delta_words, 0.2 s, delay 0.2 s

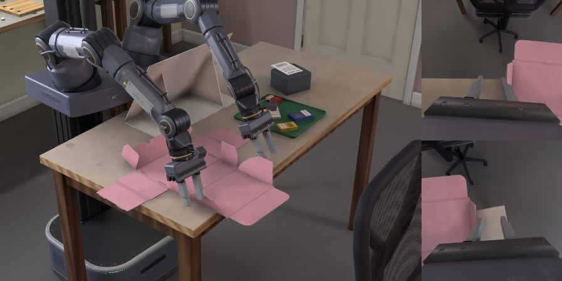R -50 1032 1477, 23 94 -26, -69 -3 -72, 40. L 176 1032 1726, 37 88 -29, -66 3 -75, 40. Base. Camera 1897, 0 50 87, 100 0 0

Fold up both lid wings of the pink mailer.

R right 30 down 1 away 34 tipaway 0 open 1 L left 30 near 34 tipaway 0 open 1 B500500500
